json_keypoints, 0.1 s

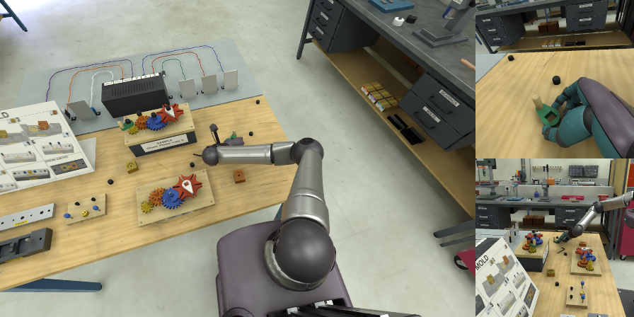R 631 58 14, 71 3 -71, 5 -100 0, 18, tips 15 24 125, 15 70 126, 6 44 74, -10 40 66, -21 38 59. Base. Camera 11 142 837, 53 -9 -85, -17 -99 0
{"arm": {"points": [546.1, 53.8, 99.2, 630.1, 76.9, 14.4, 632.0, 38.8, 14.5], "thumb": [15.2, 23.7, 124.6], "index": [14.8, 70.1, 126.0], "middle": [6.2, 43.6, 74.2], "ring": [-9.5, 39.8, 65.6], "little": [-21.2, 38.5, 59.2]}, "base": [0.0, 0.0, 0.000]}

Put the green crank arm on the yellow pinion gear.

{"arm": {"points": [546.1, 53.8, 99.2, 630.4, 69.8, 14.5, 631.5, 45.9, 14.5], "thumb": [15.2, 25.7, 124.4], "index": [15.4, 64.2, 125.5], "middle": [6.2, 43.6, 74.4], "ring": [-9.5, 39.7, 65.6], "little": [-20.7, 38.7, 58.6]}}
